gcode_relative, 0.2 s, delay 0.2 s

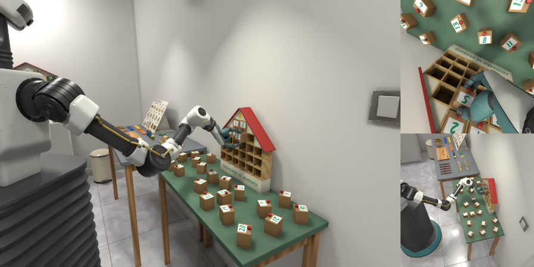R 532 -648 233, 45 -89 -2, -1 2 -100, 39, tips 16 20 124, 24 74 126, 6 74 126, -10 43 56, -22 42 51. Base. Camera -483 -710 506, 94 23 -24, 23 -97 -2

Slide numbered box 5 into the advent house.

G91 G1 X-2.7 Y2.9 Z-1.7 A0.0 B0.0 C0.0 S51.2
M100 (thumb) -0.3 -1.8 0.0
M100 (index) 0.1 1.3 -0.5
M100 (ring) 0.1 -0.3 3.2
M100 (little) 0.3 -1.8 3.5
